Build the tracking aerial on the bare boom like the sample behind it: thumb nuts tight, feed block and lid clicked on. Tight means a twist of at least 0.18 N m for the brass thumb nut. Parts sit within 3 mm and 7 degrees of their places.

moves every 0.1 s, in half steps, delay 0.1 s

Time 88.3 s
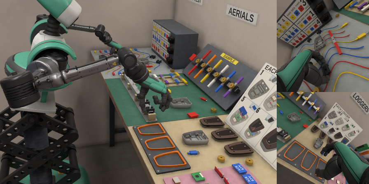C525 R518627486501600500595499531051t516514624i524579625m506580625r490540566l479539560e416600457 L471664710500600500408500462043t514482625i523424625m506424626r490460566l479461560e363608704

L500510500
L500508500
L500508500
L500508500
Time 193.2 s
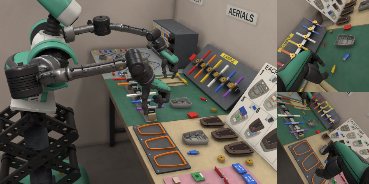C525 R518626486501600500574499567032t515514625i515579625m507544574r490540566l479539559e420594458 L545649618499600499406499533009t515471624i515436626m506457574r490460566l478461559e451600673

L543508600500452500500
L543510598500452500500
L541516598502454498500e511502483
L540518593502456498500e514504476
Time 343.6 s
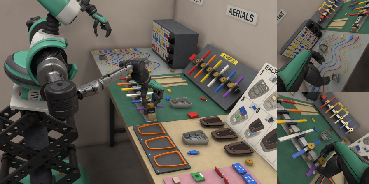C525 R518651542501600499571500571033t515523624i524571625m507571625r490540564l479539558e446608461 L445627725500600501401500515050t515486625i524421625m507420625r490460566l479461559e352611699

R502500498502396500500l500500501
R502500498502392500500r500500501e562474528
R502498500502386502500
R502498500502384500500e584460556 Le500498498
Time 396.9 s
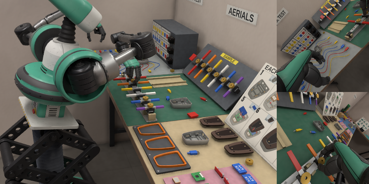C525 R498652608500600501565500424018t515531624i524562625m506564626r490543556l478542551e507590549 L439627696500600501400500494050t515486625i524421625m507420625r490460566l479461559e353610651

R498500499500486500500t500501500i500500501m500499500
R498498499500462500500t500499500i500501500m500501500
R499498497500438500500t500499500i500501500m500502500e521492474
R501498498500414500500t499498500i500502499m500502500e533496459
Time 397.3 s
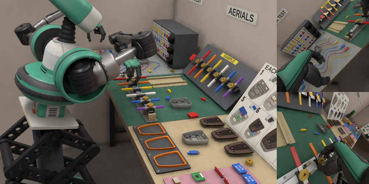C525 R497651608500600501579500438021t515529624i524564626m506565626r490543556l478542551e508589548 L439627696500600501400500494050t515486625i524421625m507420625r490460566l479461559e353610651

R501498498500396500500t499497500i500502500m500503500
R501498498500386500500t500494500i500506500m500506500r500500503l501498502
R499498497500386500500m500505499r500499504l501498503e543484416
R499498497500386500500i499504500r500498507l500498505
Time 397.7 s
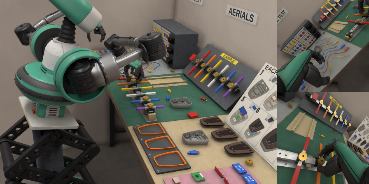C525 R498651608500600501599500511030t515524624i524569626m506570626r490542557l479541552e516587536 L439627696500600500400500494050t515486625i524421625m507420625r490460566l479461559e353610651

R501500498499386502500l500499504e539498399
R501502498499384502500r500500504
R503498499502386501500r500500502l500500502
R503500497502396501500m501500500r500500502e520526420
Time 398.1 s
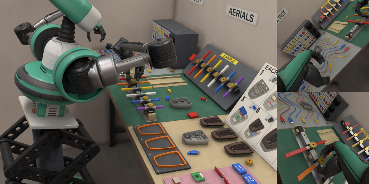C525 R497651607500600500558500582034t515522624i524571626m506571625r490541564l478539557e524587516 L439627696500600500400500494050t515486625i524421625m507420625r490460566l479461559e353610651

R503500499501404503500l500500502
R504500501501408503500r500500502
R504498501501412503500r500499501
R504498501499416502500l501500501
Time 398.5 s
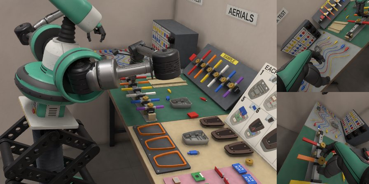C525 R498651607500600500491500600034t515522624i523571626m507571625r490541566l478539559e528593503 L439627696500600501400500494050t515486625i524421625m507420625r490460566l479461559e353610651

R504500501499410502500e507588526
R502500501499400502500
R502502501500392500500
R501498503502388501500
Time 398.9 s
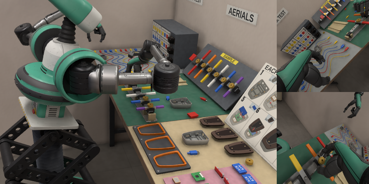C525 R499651607500600500430500571034t515522624i523571626m507571625r490540566l479539560e529607508 L439627696500600501400500494050t515486625i524421625m507420625r490460566l479461559e353610651

R499500502500384500500
R499500502500384500500e464492606
R499500502500384500500
R499502502499384497500e449470600
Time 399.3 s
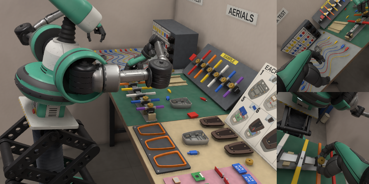C525 R498651608499600501400499496034t515522624i523571626m507571625r490540566l479539560e524611527 L439627696500600501400500494050t515486625i524421625m507420625r490460566l479461559e353610651

R497504501499384497500e444452592
R499500502499384497500e441444576
R502496501499414497500e455456551
R501498498499460497500
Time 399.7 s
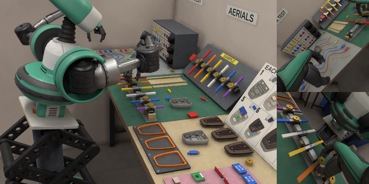C525 R498652608499600501436500423034t515522624i523571626m507571625r490540566l479539560e512603546 L439627696500600501400500494050t515486625i524421625m507420625r490460566l479461559e353610651

hold
hold
R502500501499500497500
hold
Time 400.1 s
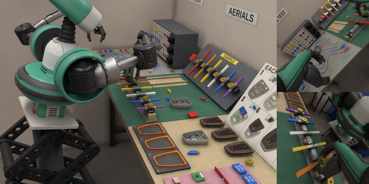C525 R498652608499600501443500418034t515522624i523571626m507571625r490540566l479539560e510601548 L439627696500600501400500494050t515486625i524421625m507420625r490460566l479461559e353610651

Rt500503500i500496500m500497500
R500498500500504500500t500509500i500490500m500491500
R500498500500506500500t500502500i500498500m500499500
R500500500500510500500t500507499i500496499m499497499r500500499l500500499
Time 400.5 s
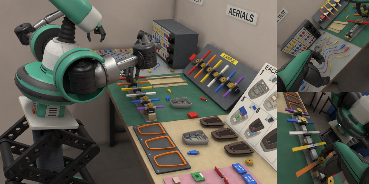C525 R498651608500600500442500419023t515527624i524565626m507566625r490540566l479539560e510601549 L439627696500600501400500494050t515486625i524421625m507420625r490460566l479461559e353610651

R500500500500516500500t501513497i499494498m499494498r500500497l500500497
R500500500500532500500t502520494i499489497m499489497
R501498498500550500500t502518494r500500497l501500497e524500471
R501498498502580501500t502518494i499490497r500500497l501501497
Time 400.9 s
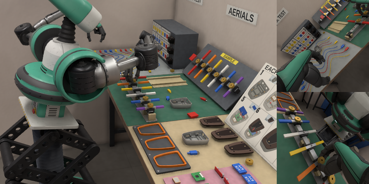C525 R498652608500600500428500430018t515531624i524564625m506564625r490540563l479539557e511601547 L439627696500600501400500494050t515486625i524421625m507420625r490460566l479461559e353610651

R501500498500604500500t502516495m500494497r500500497e553500417
R501500496500614500500t502517494i498490497m500493497r500500497l500500498
R501498498500616500500r500500497l500500498e549492394
R499498497502618501500l500500498
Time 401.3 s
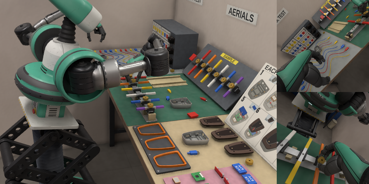C525 R498652608501600500400501497017t514531624i524564625m506564624r491540560l479540554e521601533 L439627696500600501400500494050t515486625i524421625m507420625r490460566l479461559e353610651

R499498497502618501500t503517494r499501498l500501498e529468391
R499498497502614501500
R498498499502608501500e499432429
R498498499502596501500r500501499l500501499
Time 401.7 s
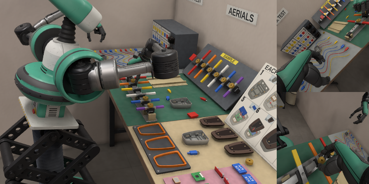C525 R499651607500600500432500573017t515531624i524564625m506563624r490540557l479541552e527595511 L439627696500600500400500494050t515486625i524421625m507420625r490460566l479461559e353610651

R497498501502582501500
R497498501500574500500e462400498
R497498501500570500500r500502499
R497498501500568500500e447410527
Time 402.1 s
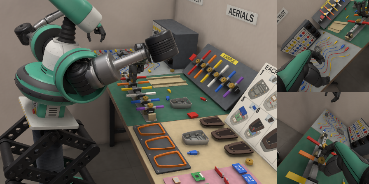C525 R498651607499600500484499599017t515531624i524564625m506563624r490541557l478542551e522577506 L439626696500600501400500494050t515486625i524421625m507420625r490460566l479461559e353610651

R496498500500568500500e470456523
R497500501498574499500e500506523
R499500502498594499500e503518544
R499500504500610500500
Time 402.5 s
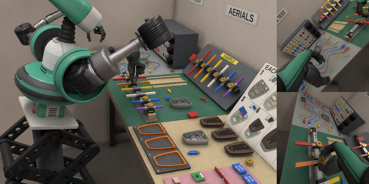C525 R498652607499600500536500593017t514531623i524564625m506563624r490543556l478542551e516567510 L439627696500600501400500494050t515486625i524421625m507420625r490460566l479461559e353610651

R497498503501618498500e458484593
R497498503499618497500
R499498504498618499500e447498600
R499498504498618499500e471538594
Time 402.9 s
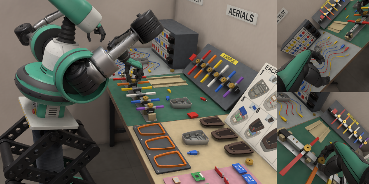C525 R497652608499600501594500535017t514531623i524563625m506563624r490543556l478542551e510566526 L439627696500600501400500494050t515486625i524421625m507420625r490460566l479461559e354610651

R499498504498618499500t505518494e504594585
R497500503500618500500e522632571 Le498502499
R499500502499618502500e506620562
R499498502497600501500
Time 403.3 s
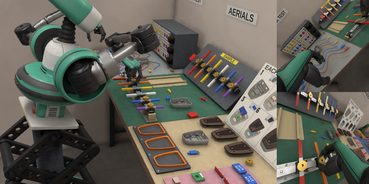C525 R497652608501600503588501452018t514531623i524564625m506564624r490543556l478542551e509582543 L439627696500600501400500494050t515486625i524421625m507420625r490460566l479461559e353610651

R497498501497556501500
hold
R498498499499504502500
hold
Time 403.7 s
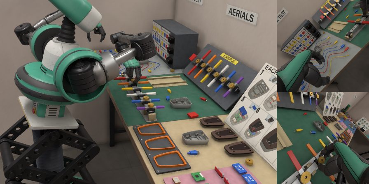C525 R498652608501600502566501425018t515532623i524564625m506564624r490543556l478542551e508591549 L439627696500600501400500494050t515486625i524421625m507420625r490460566l479461559e353610651

Rt504515495
R498498499499498502500t502509498i499494499m500496499
R498498499499492502500t500501500i500499500m500499500
R500498500499480502500t500499500i500501500m500501500e504486491
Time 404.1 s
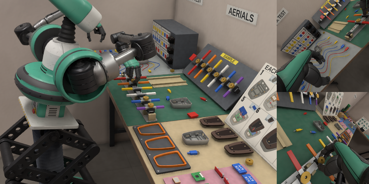C525 R497652608500600501566501425018t515531624i524565626m506564625r490543556l478542551e508591549 L439627696500600501400500494050t515486625i524421625m507420625r490460566l479461559e353610651

R500496500499456502500t500499500i500501500m500502500
R501496498500430500500t500498500i500502500m500502500e524494471
R499498497500406500500t500498500i500502500m500502500
R499500497500392500500t500495500i500505500m500505500r500499502l500499501
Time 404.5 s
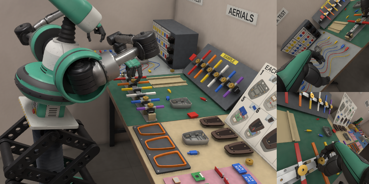C525 R497651608500600501590501456023t515529624i524567626m506567625r490543556l478542551e510589545 L439627696500600500400500494050t515486625i524421625m507420625r490460566l479461559e353610651

R501498498500388500500t500495500m500505500r500499504l500499503
R501498498500386500500t500495500m500503500r500497505l501497504e544488412
R499500497500386500500r500499506l501499505
R500500496500386500500e539506397
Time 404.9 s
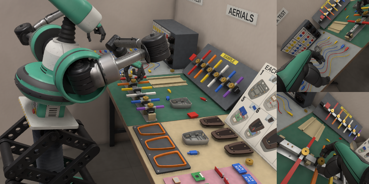C525 R498651608499600501593500537033t515523624i524571626m506571625r490540560l479539554e519586530 L439627696500600500400500494050t515486625i524421625m507420625r490460566l479461559e353610651

R501500496500384500500m501500500r500500504l500500503
R503498499502388501500e525522407
R503500499501398503500r500500502l500500502
R503500499501406503500
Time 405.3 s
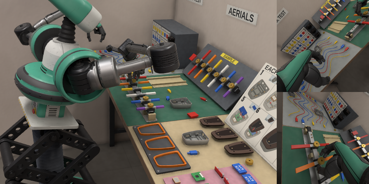C525 R498651607500600500536500593034t515522624i524571626m507571625r490540565l479539558e526589510 L439627696500600501400500494050t515486625i524421625m507420625r490460566l479461559e353610651

R502500501501410503500
R504498501501414503500
R504500501499414502500e507560509
R504500501500406500500e505590532
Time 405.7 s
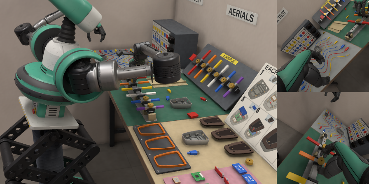C525 R498651607500600500472500596034t515522624i524571626m507571625r490541566l478539559e528596503 L439627696500600501400500494050t515486625i524421625m507420625r490460566l479461559e353610651

R502500501500398500500
R502502501499392502500
R499498502500386500500
R497500501500384500500e471502604
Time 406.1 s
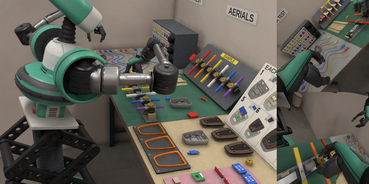C525 R499651607500600500414500551034t515522624i524571626m507571625r490541566l478539559e528610513 L439627696500600501400500494050t515486625i524421625m507420625r490460566l479461559e353610651

R499500502500384500500e461484607
R501500503501384498500
R499502502499384497500e445468599
R497502501499384497500e442446589
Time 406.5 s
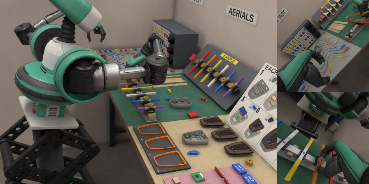C525 R498651608499600501405499469034t515522624i524571626m507571625r490541566l478539559e520610534 L439627696500600501400500494050t515486625i524421625m507420625r490460566l479461559e353610651

R499498502499388497500e443442570
R502498501499426497500
hold
R504500500500496496500
